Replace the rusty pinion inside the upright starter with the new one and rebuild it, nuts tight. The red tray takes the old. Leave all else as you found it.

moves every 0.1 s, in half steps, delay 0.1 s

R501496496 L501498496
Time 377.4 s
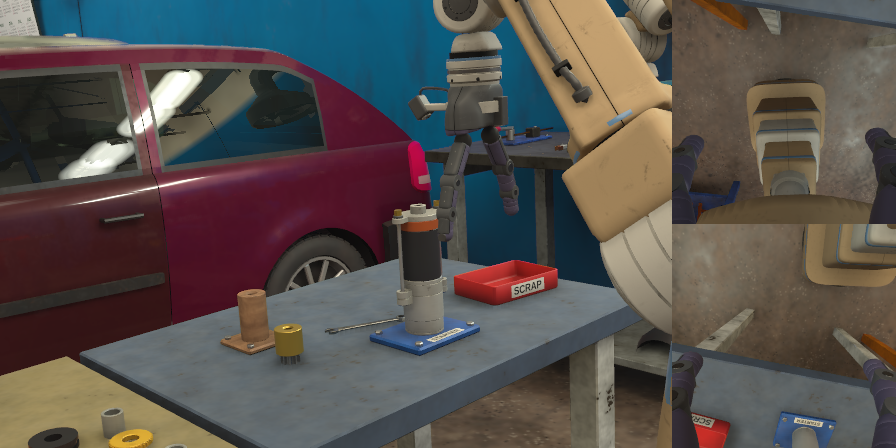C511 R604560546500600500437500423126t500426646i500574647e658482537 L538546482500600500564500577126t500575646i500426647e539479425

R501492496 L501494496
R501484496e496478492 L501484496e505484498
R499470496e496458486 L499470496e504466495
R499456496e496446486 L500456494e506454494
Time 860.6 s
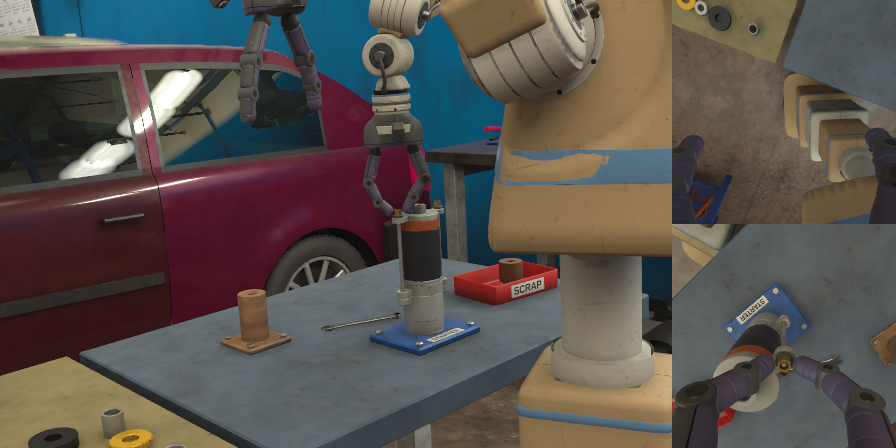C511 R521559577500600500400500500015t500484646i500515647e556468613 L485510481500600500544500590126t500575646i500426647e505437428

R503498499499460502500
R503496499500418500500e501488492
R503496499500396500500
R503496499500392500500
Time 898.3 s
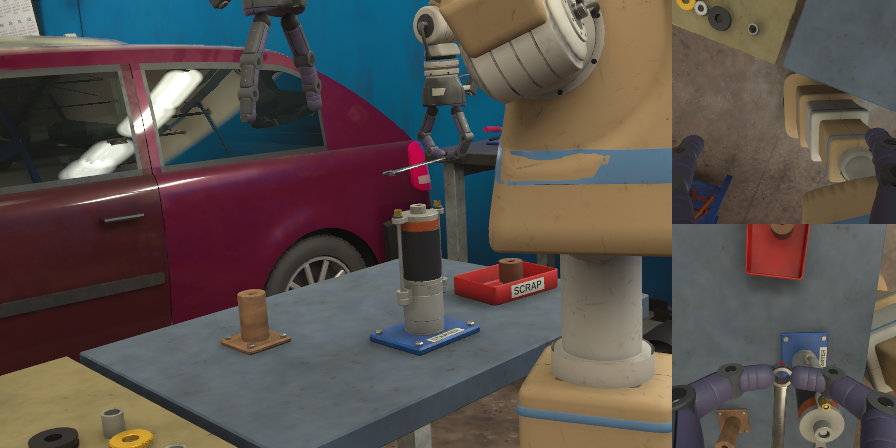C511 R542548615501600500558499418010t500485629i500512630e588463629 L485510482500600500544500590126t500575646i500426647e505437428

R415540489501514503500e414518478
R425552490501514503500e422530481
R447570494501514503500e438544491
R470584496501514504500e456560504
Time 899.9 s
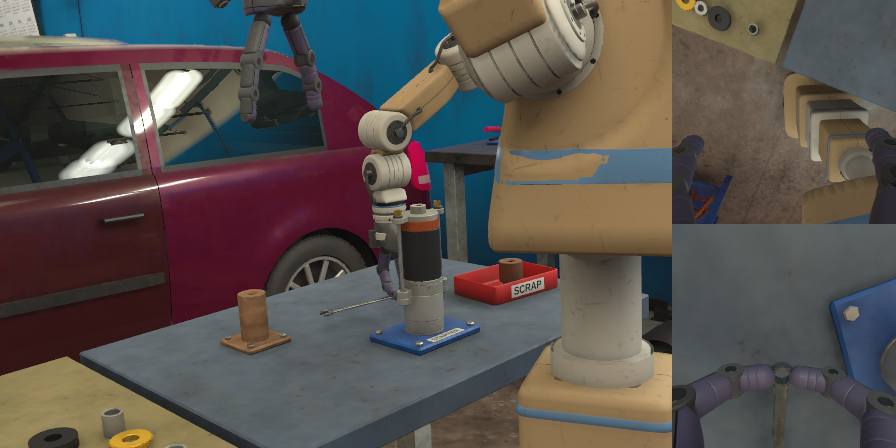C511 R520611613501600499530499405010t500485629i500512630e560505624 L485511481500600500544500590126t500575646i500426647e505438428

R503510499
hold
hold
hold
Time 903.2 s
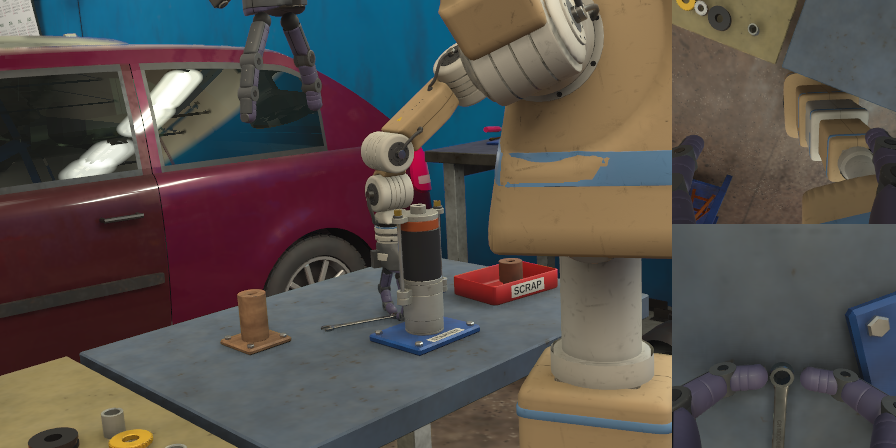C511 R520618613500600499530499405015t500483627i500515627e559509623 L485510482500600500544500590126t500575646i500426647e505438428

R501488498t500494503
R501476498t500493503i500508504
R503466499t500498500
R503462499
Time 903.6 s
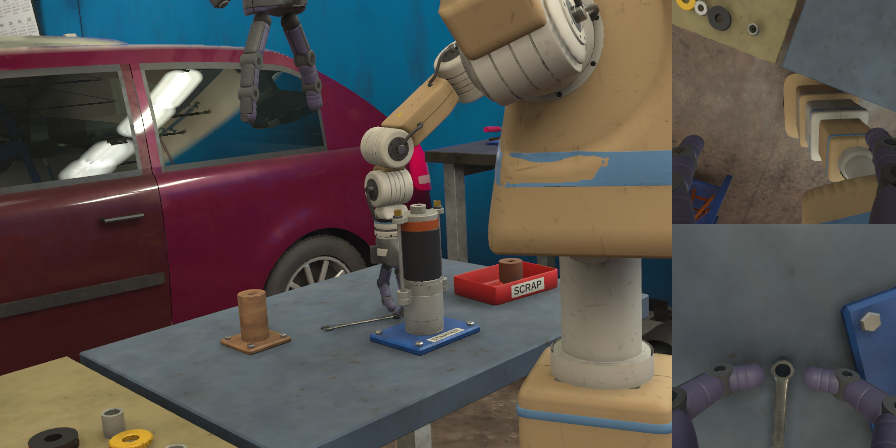C511 R520614613500600499531500405028t500477630i500522630e560507624 L485510481500600500544500590126t500575646i500426647e505438428

R503464499
R503474499
R503488499
hold
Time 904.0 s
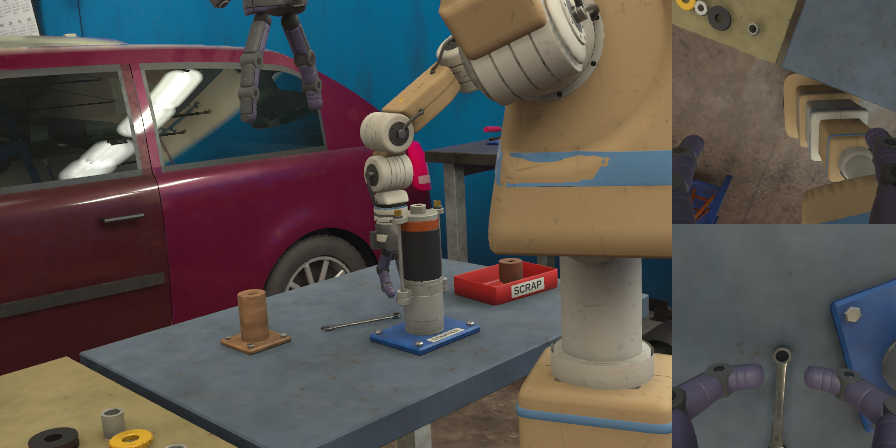C511 R520609613500600499530499405028t500478630i500522631e561504625 L485510481500600500544500590126t500575646i500426647e505438428

hold
hold
R500494500
R497490501500502500500
hold
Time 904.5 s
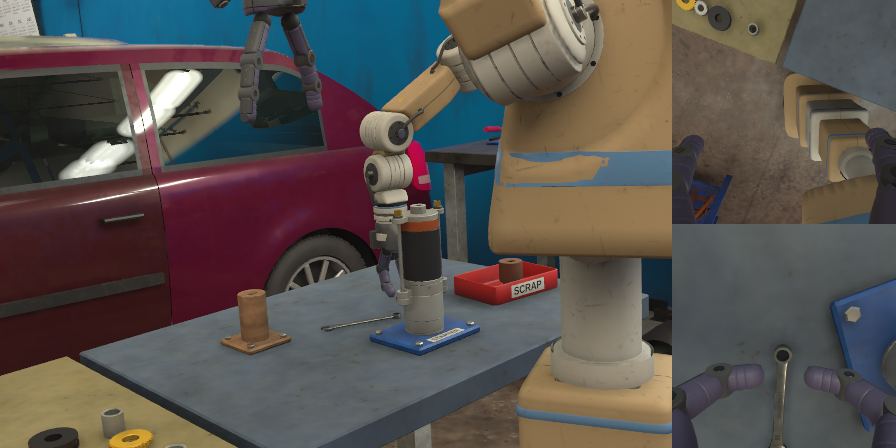C511 R520608613500600499530499405028t500478630i500522631e561503625 L485510481500600500544500590126t500575646i500426647e505438428

hold
hold
R503508497502500501500
R505518498
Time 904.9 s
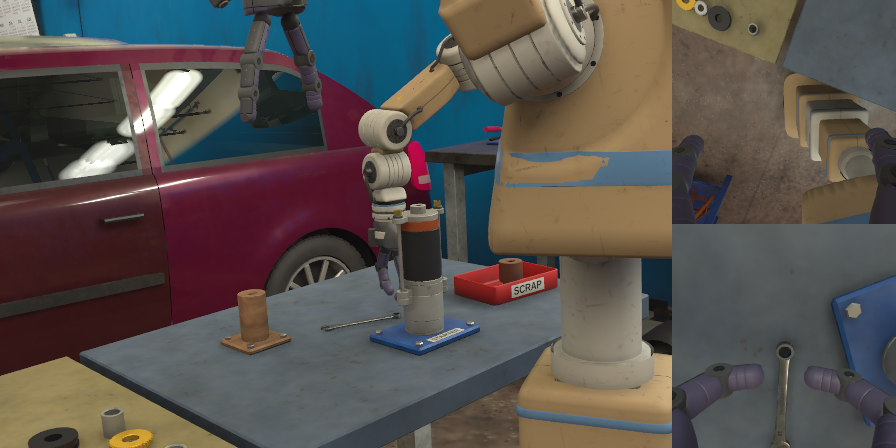C511 R520608613500600499530499404028t500478630i500522631e561504625 L485510481500600500544500590126t500575646i500426647e505438428

R505526498
R505528498
R503524497
R503518497
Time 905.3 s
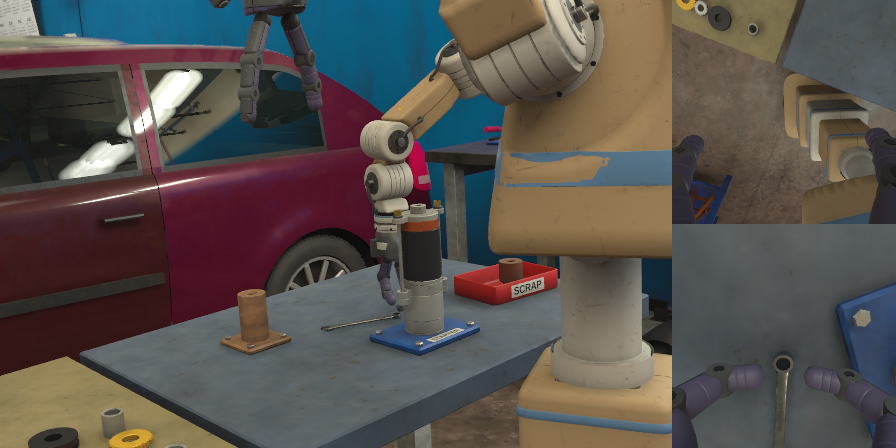C511 R521614613500600500530500404028t500478630i500522631e560508624 L485510481500600500544500590126t500575646i500426647e505438428

R503508499
hold
hold
R501500498
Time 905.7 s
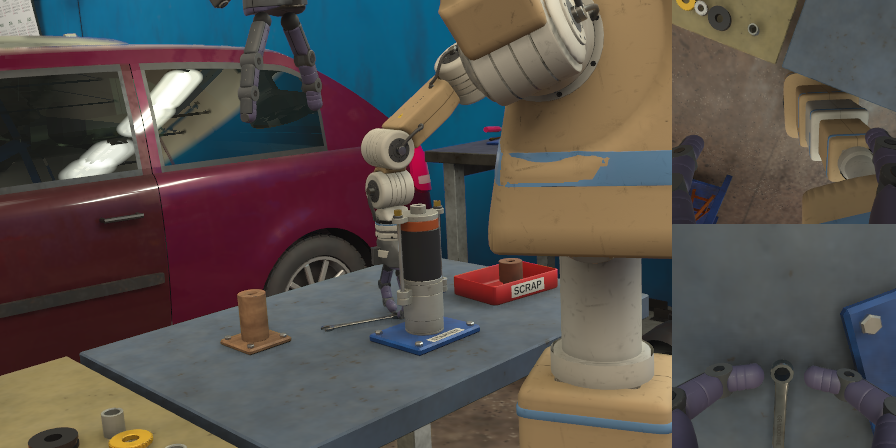C511 R521616613500600500530500404028t500478630i500522631e560509624 L485510481500600500544500590126t500575646i500426647e505438428

R501504498
R501506498
R502504501
hold
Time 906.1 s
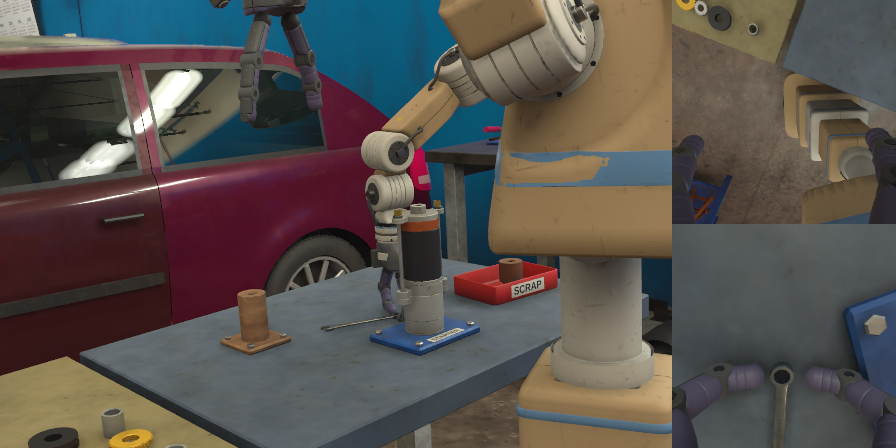C511 R520617613500600500530500404028t500478629i500522630e560510623 L485510481500600500544500590126t500575646i500426647e505438428

R502500501
hold
Rt500500501i500500501
Rt500506501i500496501
hold
Rt500504500i500495500
R503498499t500502500i500495500
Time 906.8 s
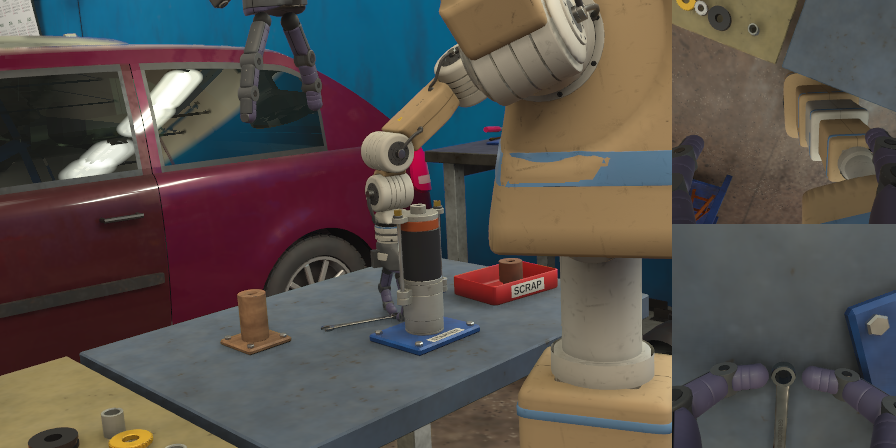C511 R520617613500600500529500404020t500483630i500519630e560510623 L485510481500600500544500590126t500575646i500426647e505438428

Ri500495500
Rt500502501i500496501
Rt500503500i500496500
Rt500499500i500500501
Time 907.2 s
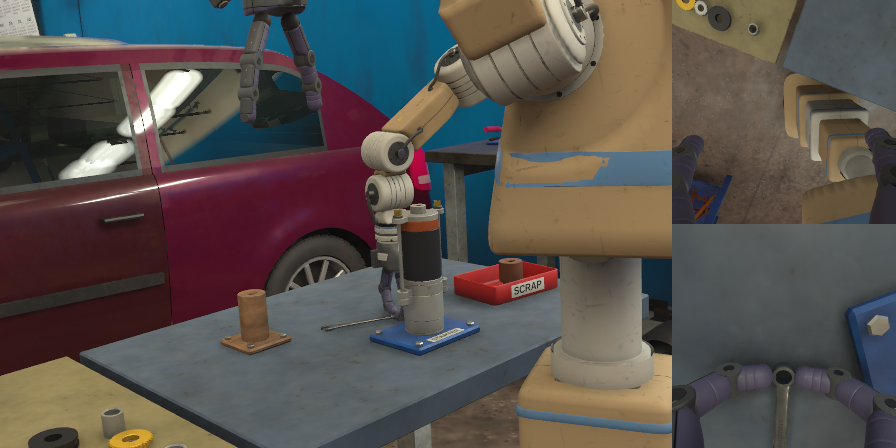C511 R520617613500600500530500404013t500485630i500514631e560510623 L485510481500600500544500590126t500575646i500426647e505438428

R503500499t500505496i500490494
Rt500512492i500480487
Rt500517489i500475481
Ri500476483
Rt500517489i500474482
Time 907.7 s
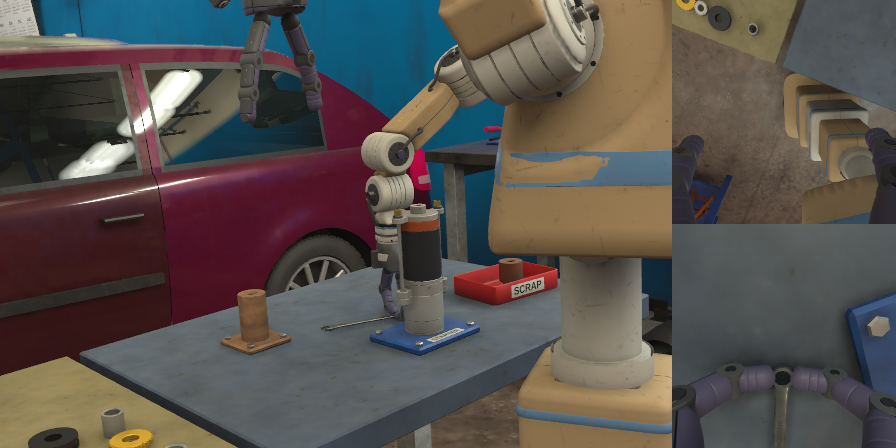C511 R520618613500600500530500404010t500486629i500513629e560510623 L485510481500600500544500590126t500575646i500426647e505438428

hold
hold
hold
R501490498
R501480498
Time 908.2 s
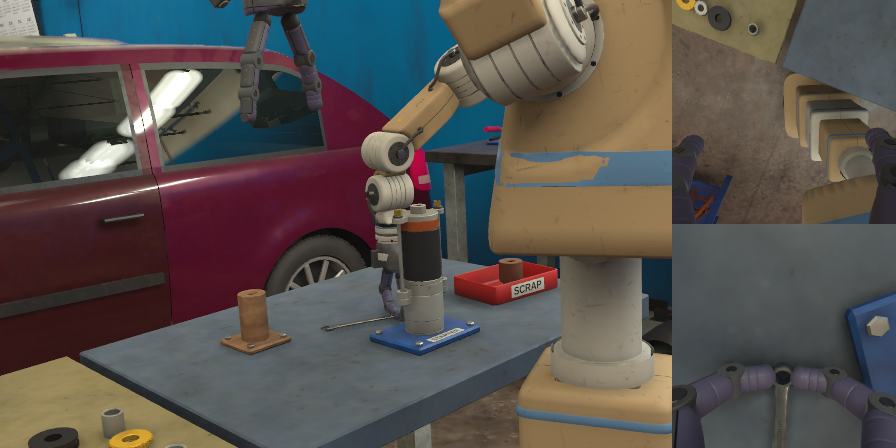C511 R521617613500600500530500404010t500486629i500512630e560510624 L485510481500600500544500590126t500575646i500426647e505438428

R503464499
R503446499
R501424498
R501406498
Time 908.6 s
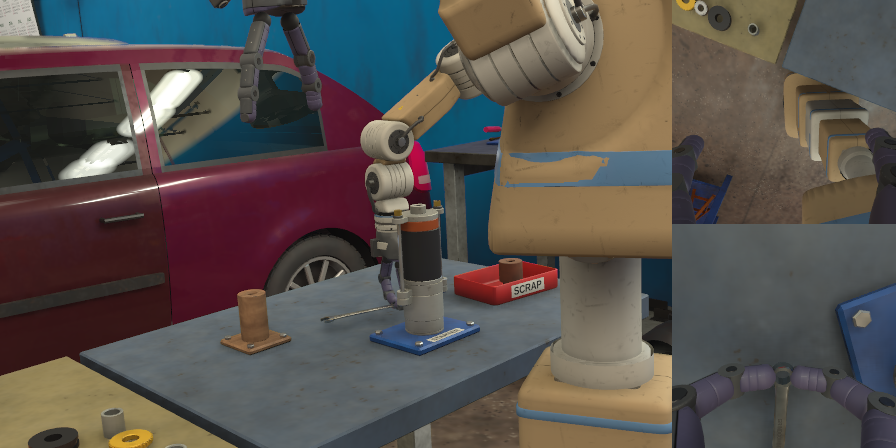C511 R520606613499600500530500404010t500486629i500512630e562502626 L485510482500600500544500590126t500575646i500426647e505438428

R503402499
R503396499
R501398498e509436499
R501394498
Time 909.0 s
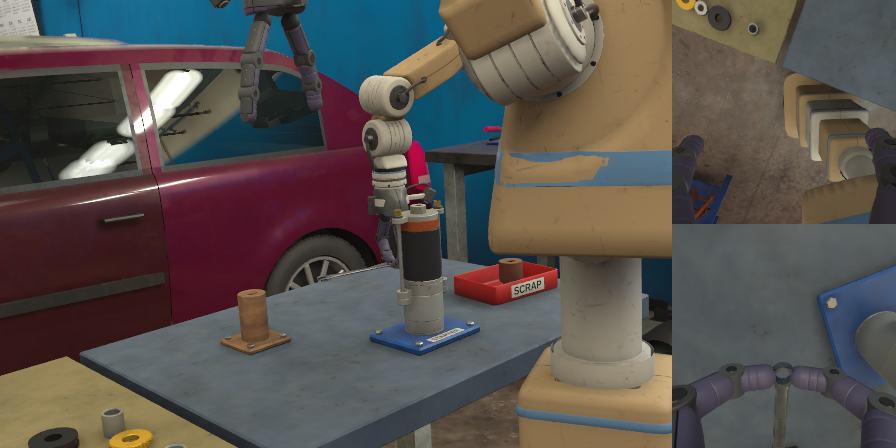C511 R520588613499600500530500404010t500486629i500512630e566489628 L485510481500600500544500590126t500575646i500426647e505438428

R503396499
R503398499e510436489
R501400498e509430482
R501406496501498498500e508446484
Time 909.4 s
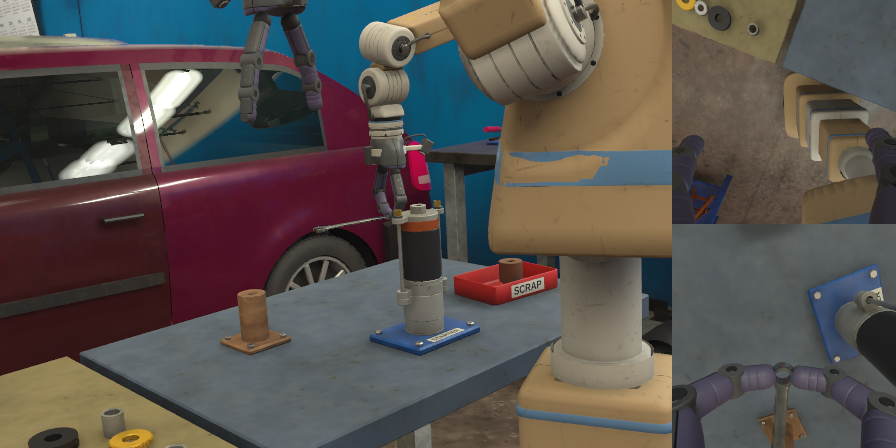C511 R520566613499600500529500404010t500486629i500512630e570475627 L485510482500600500544500590126t500575646i500426647e505438428

R499426491501490498500
R496448486500480500500
R494468481500470500500
R495482477500464500500
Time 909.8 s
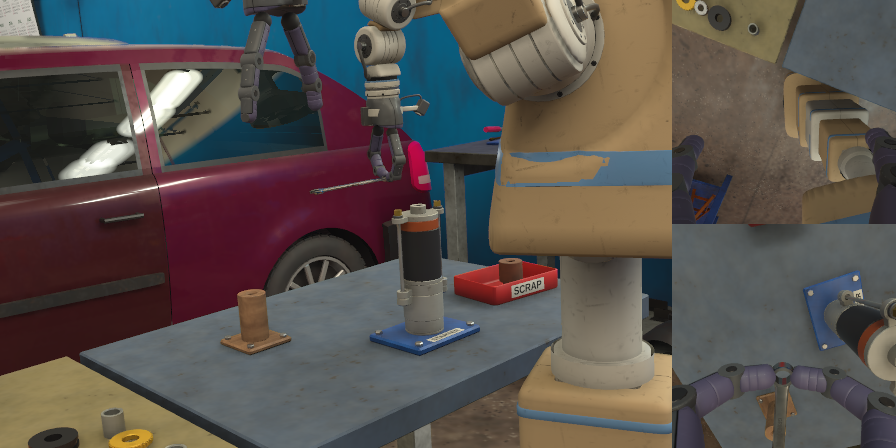C511 R520552611499600500539501408010t500486629i500512630e570469624 L485510481500600500544500590126t500575646i500426647e505438428

R494490475500464500500
R494492475498462499500
R494492475498462499500
R494494475500462500500
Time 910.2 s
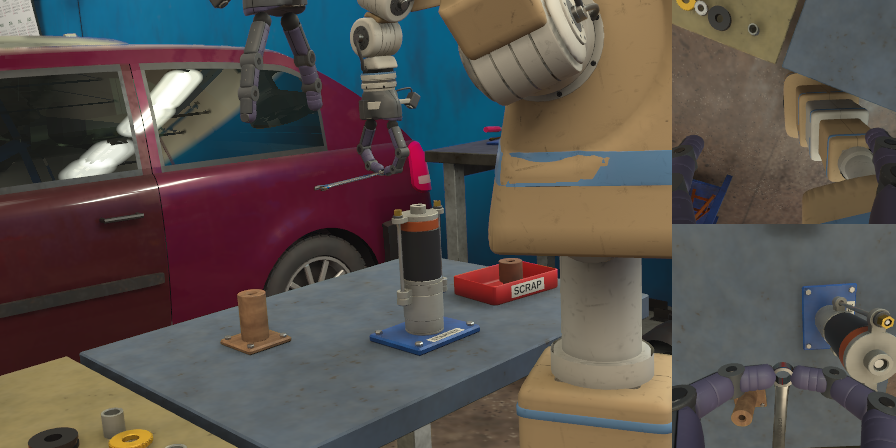C511 R518550606500600500566500425010t500486629i500512630e568467622 L485510481500600500544500590126t500575646i500426647e505438428

R494496475500462500500
R494496475499462502500
R494498475499464502500
R496498475500462500500
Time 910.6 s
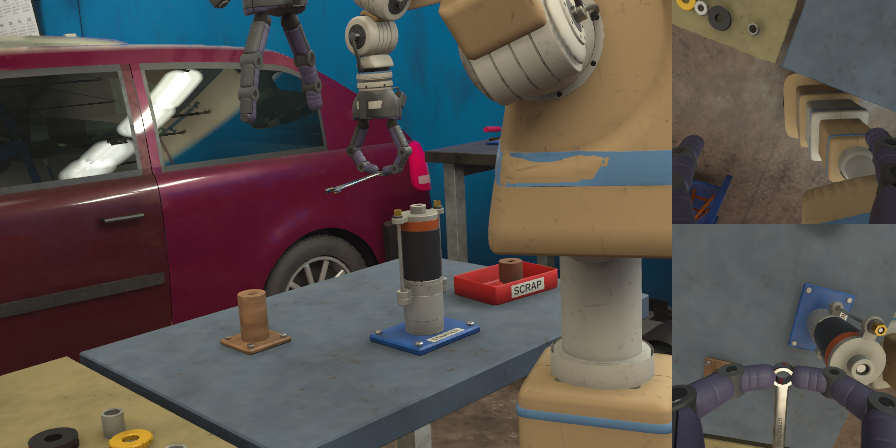C511 R516550601500600500582500443010t500486629i500512630e565466619 L485510481500600500544500590126t500575646i500426647e505438428

R496498475500462500500
R494496476499462502500e487490483
R494496476499462502500
R495498477500462500500
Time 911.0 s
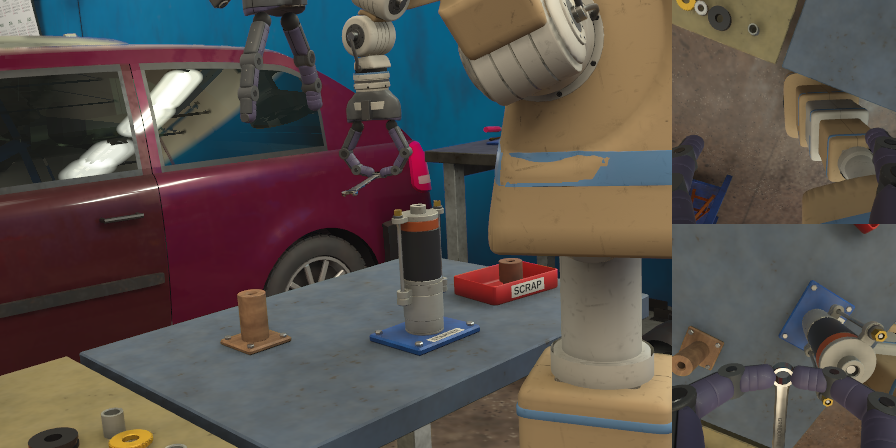C511 R514550596500600500596500473010t500486629i500512630e563464616 L485510481500600500544500590126t500575646i500426647e505438428

R495498477500464500500
R496498475500464500500t500517489i500474480
R494496475500462500500
R494496476499462502500
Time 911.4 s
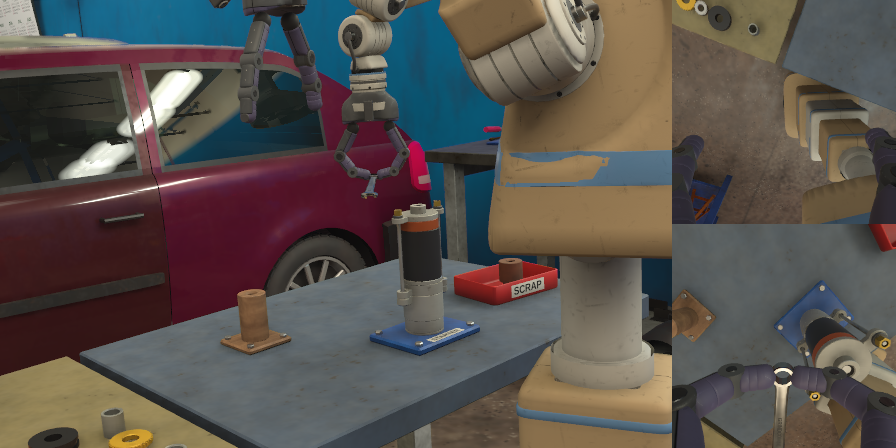C511 R513550591500600500600500497010t500486629i500512630e560463613 L485510481500600500544500590126t500575646i500426647e505438428

R494496476497462501500
R496498475498462499500
R496498475500462500500
R496498475500462500500
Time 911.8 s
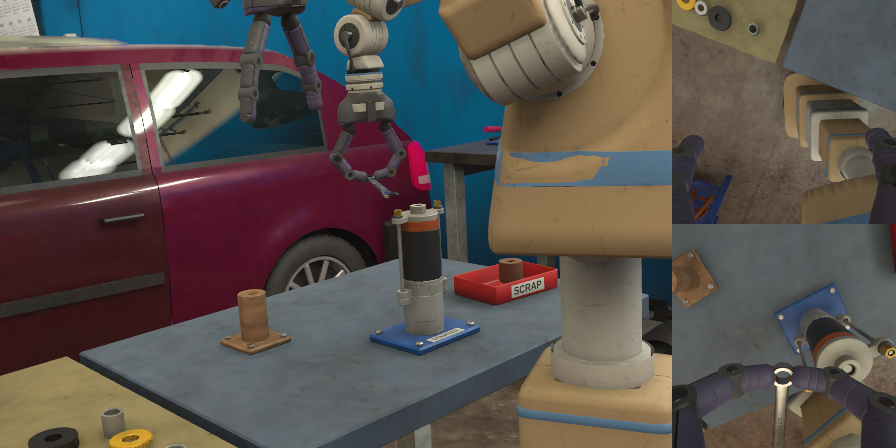C511 R511550586500600500597500526010t500486629i500512630e557462609 L485510481500600500544500590126t500575646i500426647e505438428

R495496477500464500500
R495496477499464502500
R494498476499462502500
R495498477500462500500
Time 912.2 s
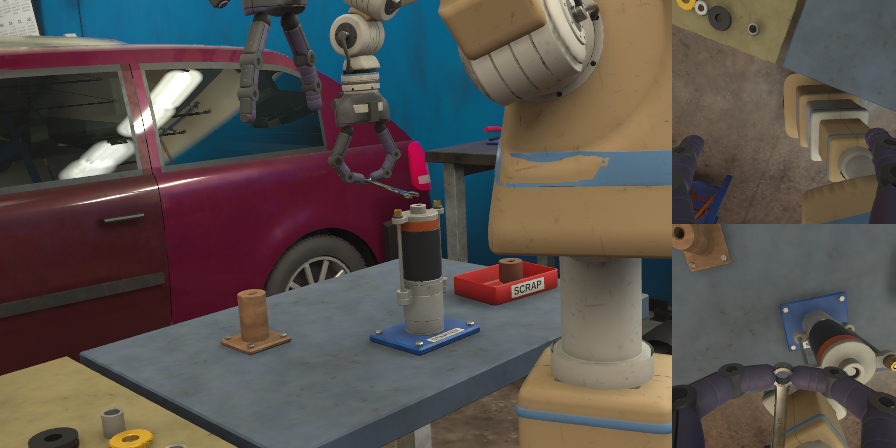C511 R509550581500600500584500554010t500486629i500512630e555461606 L485510481500600500544500590126t500575646i500426647e505438428

R495498477500462500500e488492474
R496498475500462500500
R494496475498462499500
R494496476497464501500
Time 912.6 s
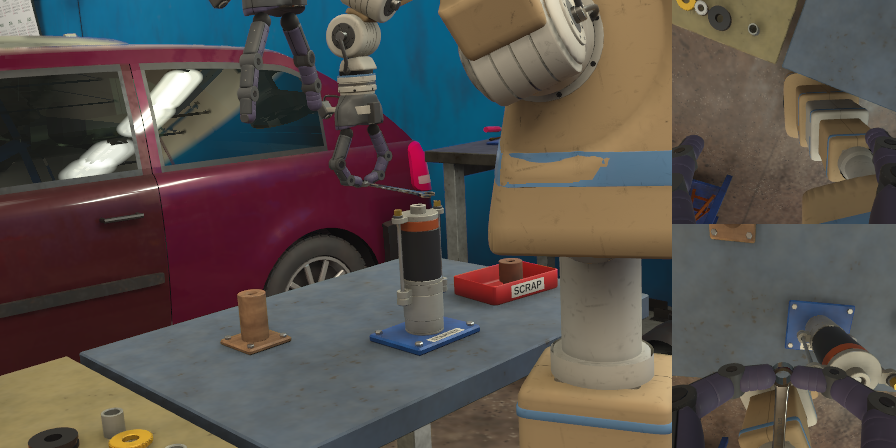C511 R508550575500600500565500576010t500486629i500512630e553460601 L485510481500600500544500590126t500575646i500426647e505438428

R495498477499462502500
R497498478500462500500
R495498477500464500500
R494498476500462500500
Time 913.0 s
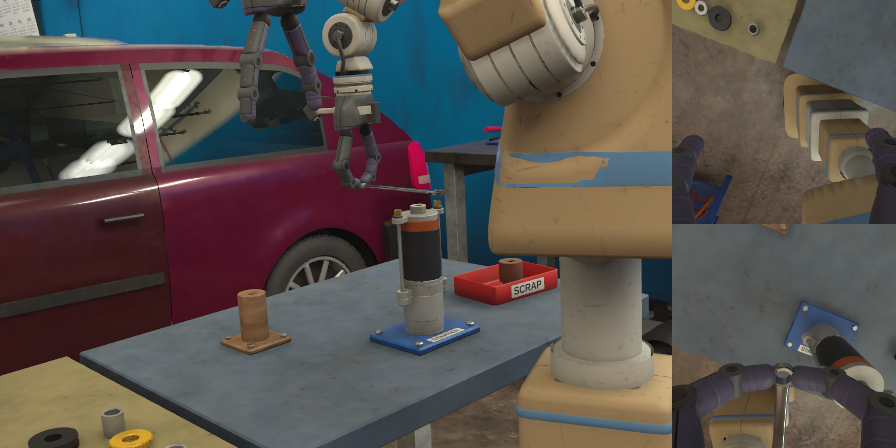C511 R506550571500600500545500589010t500486629i500512630e551459597 L485510481500600500544500590126t500575646i500426647e505438428

R495496477500462500500
R495496477500462500500
R495498477500462500500
R495498477498462499500
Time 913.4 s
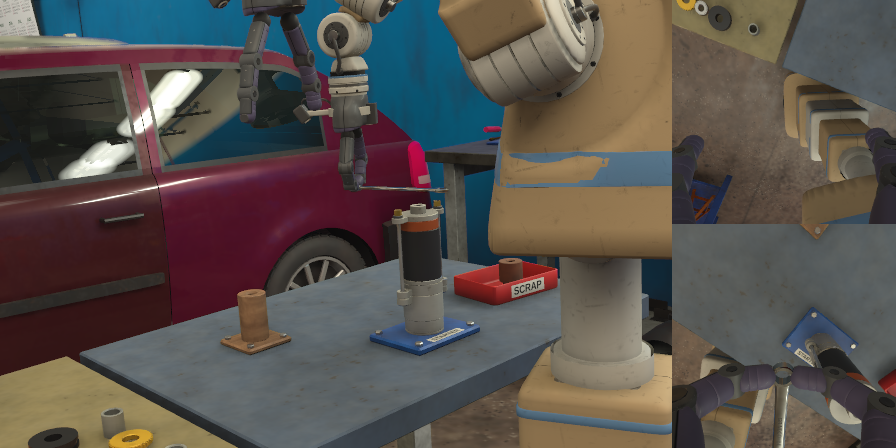C511 R505550566500600500517500599010t500486629i500512630e549458592 L485510481500600500544500590126t500575646i500426647e505438428

R495496477497464501500
R495496477499464502500
R497498478500464500500
R495498477500462500500
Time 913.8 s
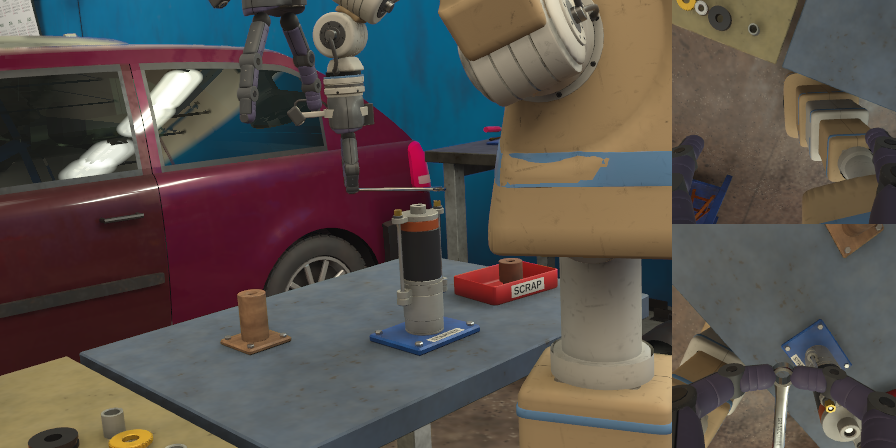C511 R503550561500600500489500599010t500486629i500512630e548457587 L485510481500600500544500590126t500575646i500426647e505438428

R495498479500462500500
R495498477500462500500
R495498477500462500500
R497500478500464500500
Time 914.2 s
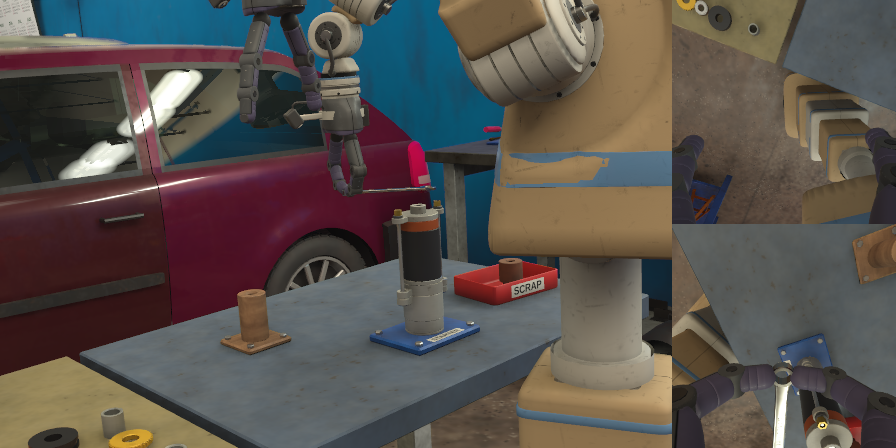C511 R501550555500600500458500591010t500486629i500512630e547457582 L485510481500600500544500590126t500575646i500426647e505438428

R497502478500464500500
R495502479499462502500
R495506477499462502500
R497512480500464500500
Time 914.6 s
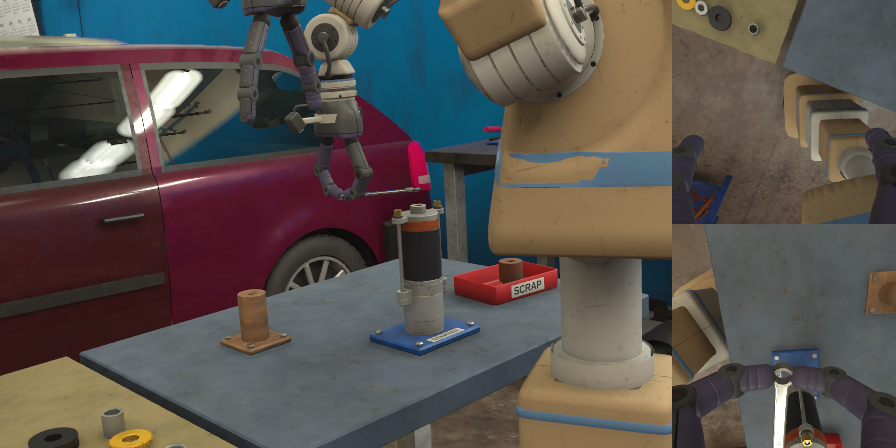C511 R499551551500600500437500578010t500486629i500512630e546457577 L485510481500600500544500590126t500575646i500426647e505438428

R497524484500472500500
R498534489500482500500
R502532494500490500500
R504524499
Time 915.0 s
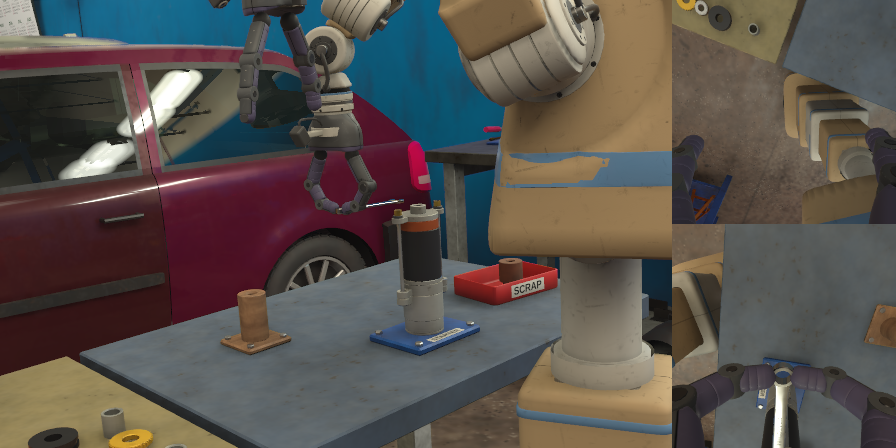C511 R498557547500600500424500565010t500486629i500512630e543461573 L485510481500600500544500590126t500575646i500426647e505438428

R504512501
hold
hold
hold
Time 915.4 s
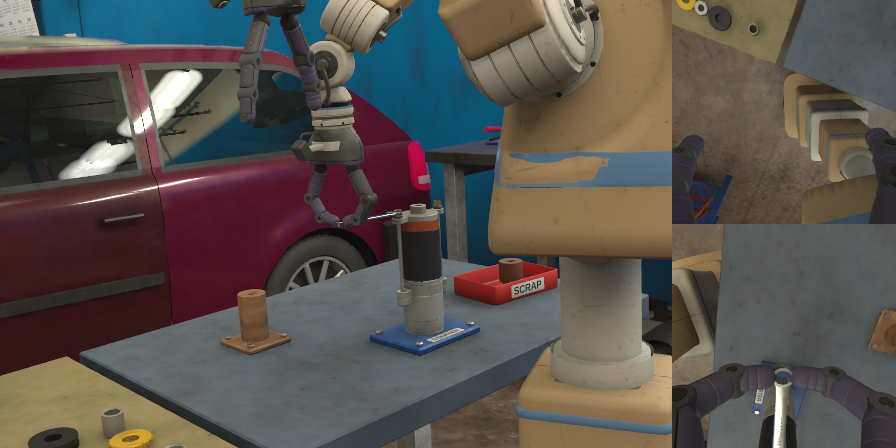C511 R498560547500600500423500564010t500486629i500512630e542462574 L485510481500600500544500590126t500575646i500426647e505438428

hold
hold
R505498504
hold
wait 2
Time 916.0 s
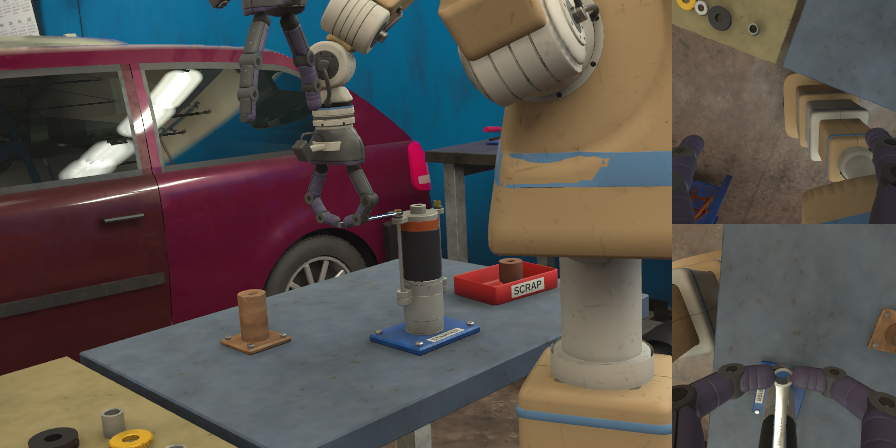C511 R499560548500600500423500564010t500486629i500512630e542462574 L485510481500600500544500590126t500575646i500426647e505438428

R506498502500496500500
R509496503500492500500
R509496503500490500500
R507496505t500516490i500474479
R506498506
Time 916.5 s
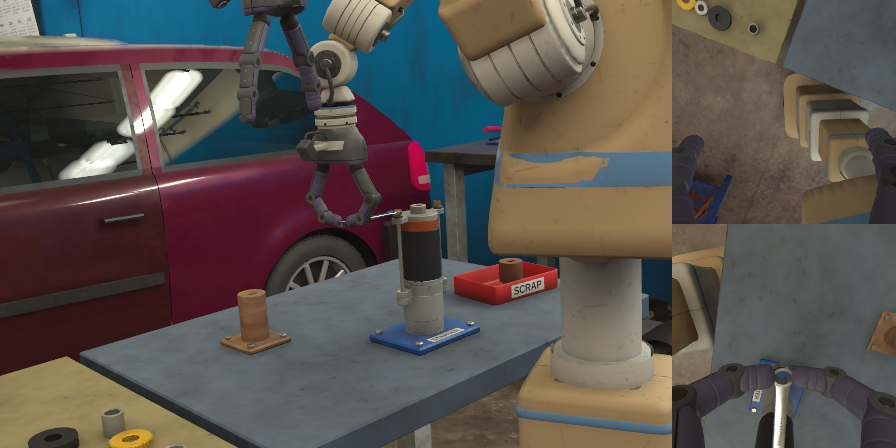C511 R500560548500600500420500560010t500486629i500512630e543461575 L485510481500600500544500590126t500575646i500426647e505438428

R506498506
R506500506
R504498506
R504498506
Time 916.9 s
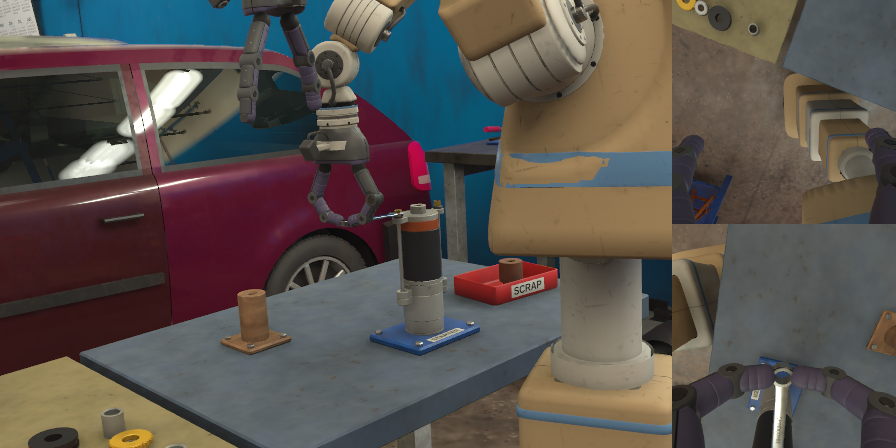C511 R500560549500600500420500560010t500486629i500512630e543461576 L485510481500600500544500590126t500575646i500426647e505438428

R504498506
R506498506
R506498506
R506498506
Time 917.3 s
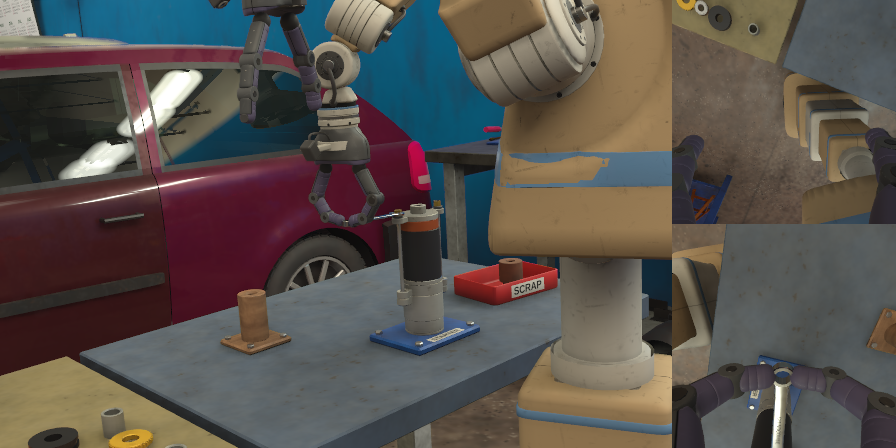C511 R501560550500600500420500560010t500486629i500512630e543461577 L485510481500600500544500590126t500575646i500426647e505438428

R504500506
R505498504
hold
hold
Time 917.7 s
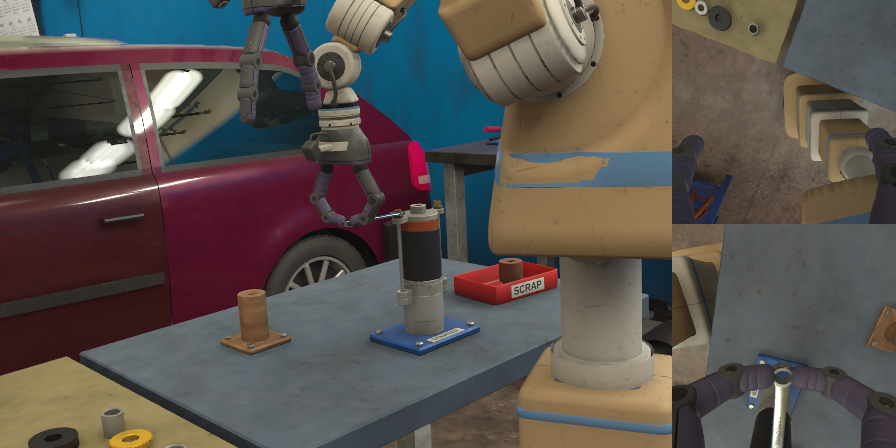C511 R501561551500600500420500560010t500486629i500512630e543461577 L485510481500600500544500590126t500575646i500426647e505438428

R503498503
hold
R500498506500504500500
R494498511500510500500
R487498519500520500500
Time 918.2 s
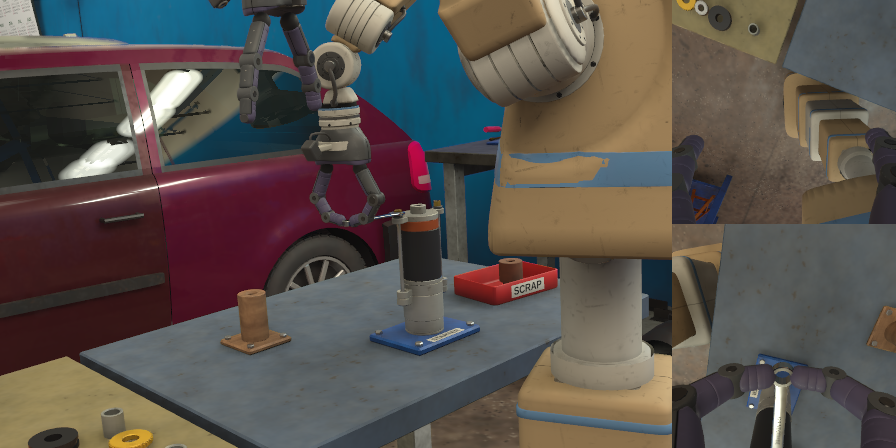C511 R500561551500600500421500562010t500486629i500512630e543461577 L485510481500600500544500590126t500575646i500426647e505438428

R480498527500530500500
R475498534500536500500
R476498538500538500500
R480498539499538502500
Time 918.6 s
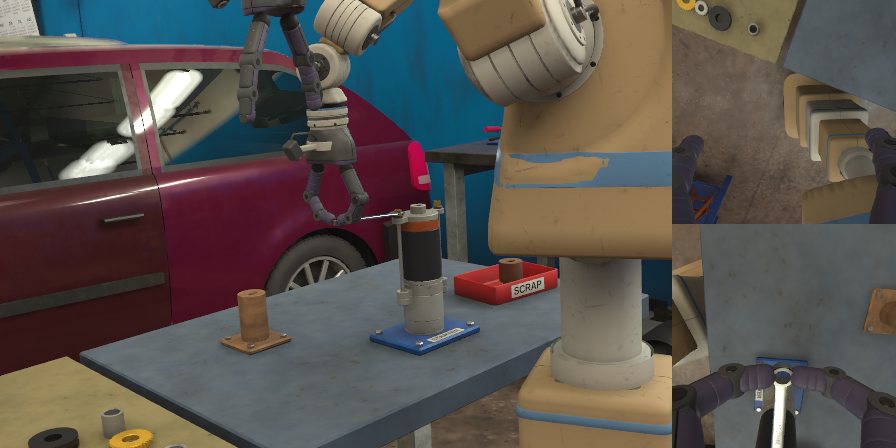C511 R494561558501600500440501580010t500486629i500512630e542464579 L485510481500600500544500590126t500575646i500426647e505438428

R483498541501536503500
R485498543502538501500
R488498545500538500500
R490498545500538500500
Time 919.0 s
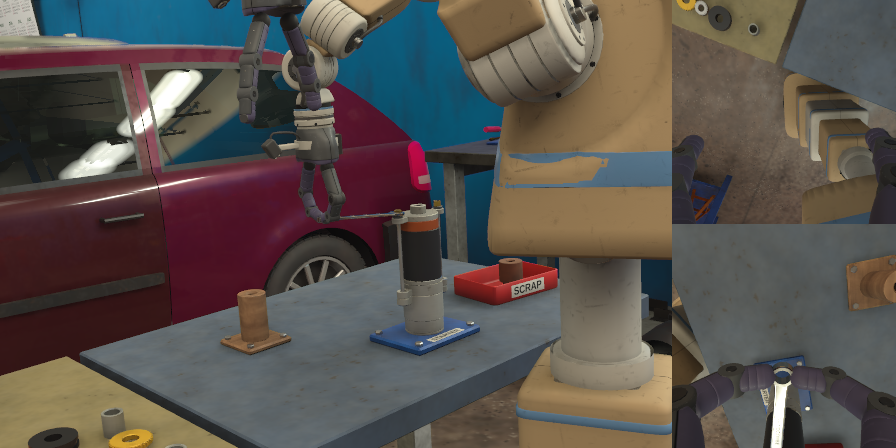C511 R490561565500600500461500592010t500486629i500512630e541467583 L485510481500600500544500590126t500575646i500426647e505438428

R494498547500538500500
R497496545502536501500e497518520
R500496547502536501500
R503498546500536500500
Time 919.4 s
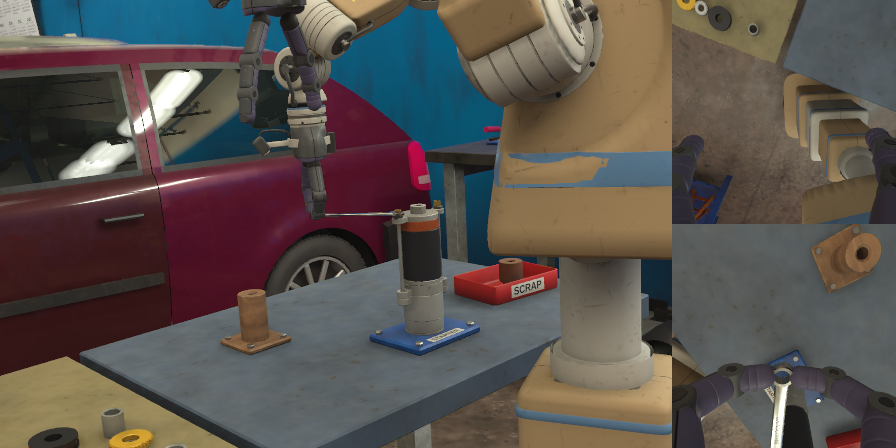C511 R488561575500600500491500600010t500486630i500512630e541470587 L485510481500600500544500590126t500575646i500426647e505438428

R507498545500538500500
R510498544502538501500
R512498545500536500500
R516498544500536500500
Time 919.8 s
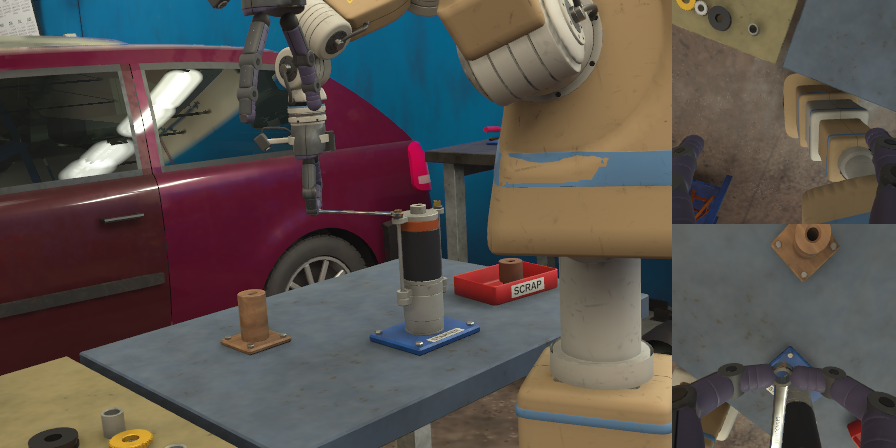C511 R488561583500600500515500599010t500486630i500512630e542471593 L485510481500600500544500590126t500575646i500426647e505438428

R519498543502536501500
R521498542502536501500
R524498540500536500500
R526498539500536500500
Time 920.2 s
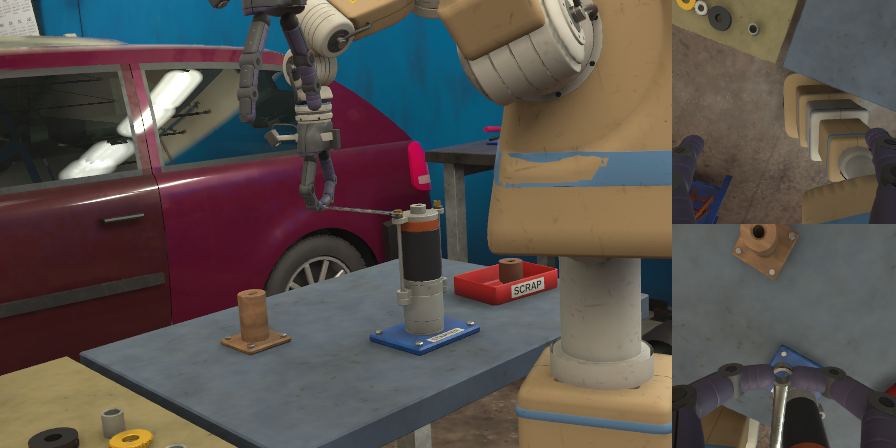C511 R492561593500600500545500589010t500485630i500512630e545472600 L485510481500600500544500590126t500575646i500426647e505438428

R529498538500536500500
R532498537500536500500
R532498535500536500500
R535498532500536500500
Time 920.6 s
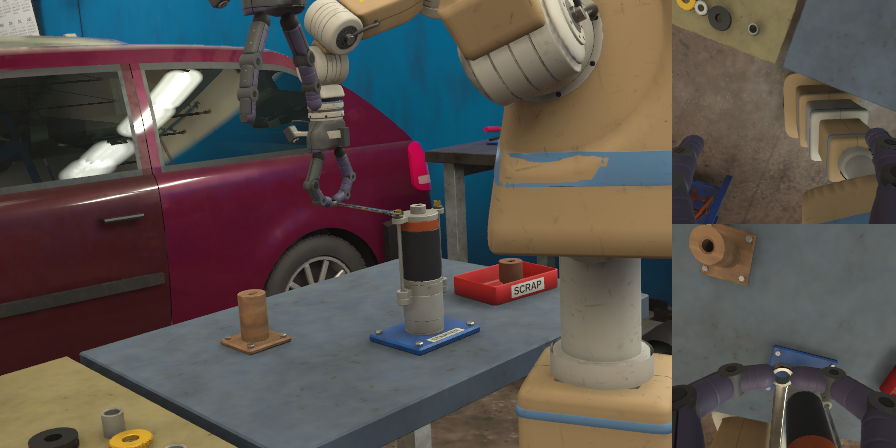C511 R498561601500600500568500574010t500485630i500512630e550472608 L485510481500600500544500590126t500575646i500426647e505438428

R538498530500536500500
R539498529500538500500
R542498526501538498500
R543496524501536498500
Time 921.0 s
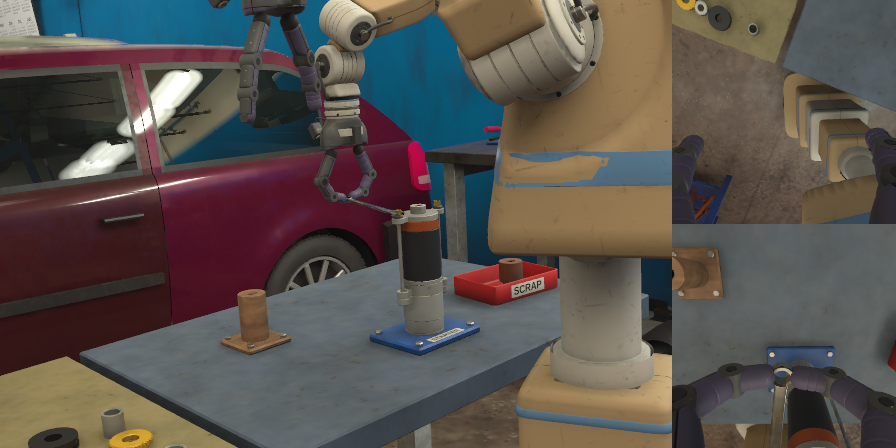C511 R504561606500600500584500555010t500485630i500512630e557472615 L485510481500600500544500590126t500575646i500426647e505438428

R544498520500534500500
R541498517502532501500e528496523
R534498512500526500500e521494514
R523496508500516500500
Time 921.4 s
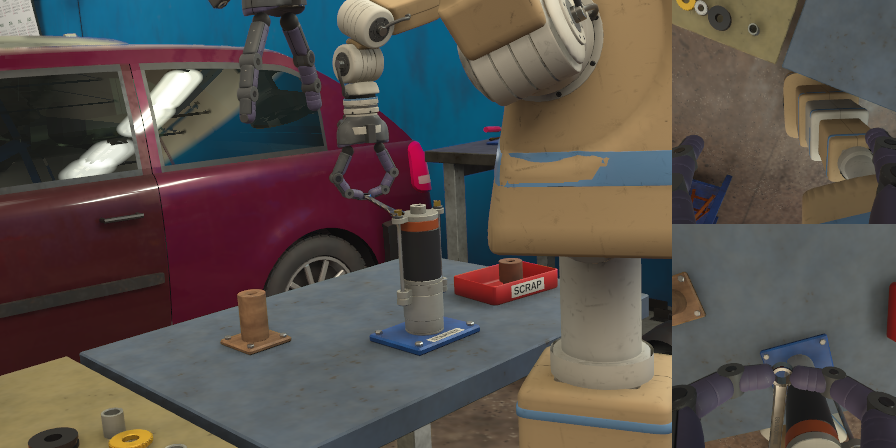C511 R512561609499600500595501530010t500485630i500512630e563472621 L485510481500600500544500590126t500575646i500426647e505438428

hold
hold
R505498504501500498500
hold
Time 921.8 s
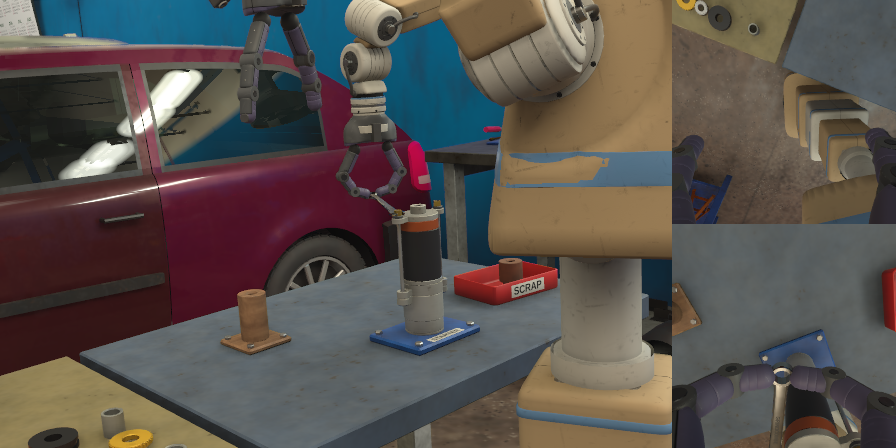C511 R513561610500600500596501528010t500485630i500512630e564472621 L485510481500600500544500590126t500575646i500426647e505438428

hold
hold
R509498505500502500500
R513498505500504500500
R515498505502506501500
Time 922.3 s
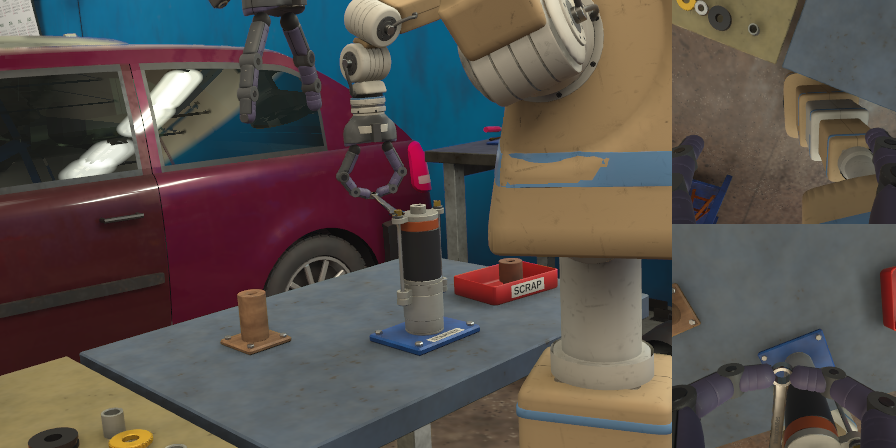C511 R514561610500600500597500526010t500485630i500512630e564472622 L485510481500600500544500590126t500575646i500426647e505438428

R515498505502508501500
R515496505500508500500
R515496505500508500500
R515498505500508500500
